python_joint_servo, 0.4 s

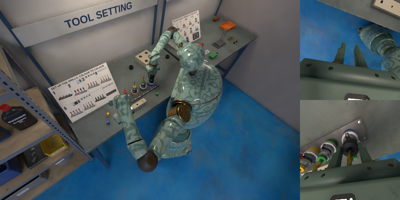R joints 109 44 -103 132 -117 98 -81, 359 -158 128, 1 0 -100, -67 -74 0, 41. L joints 127 79 -98 126 154 -130 70, 353 354 242, 0 0 -100, -43 -90 0, 24. Torso joints 318. Base. Camera 133 690 1069, 14 -54 -83, -94 -34 7
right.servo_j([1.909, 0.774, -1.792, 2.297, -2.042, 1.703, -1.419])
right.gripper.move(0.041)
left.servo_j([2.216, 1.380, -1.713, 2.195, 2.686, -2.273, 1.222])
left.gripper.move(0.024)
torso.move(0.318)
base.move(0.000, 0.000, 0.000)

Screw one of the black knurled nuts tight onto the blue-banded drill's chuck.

right.servo_j([1.810, 0.787, -1.687, 2.300, -2.121, 1.804, -0.584])
right.gripper.move(0.031)
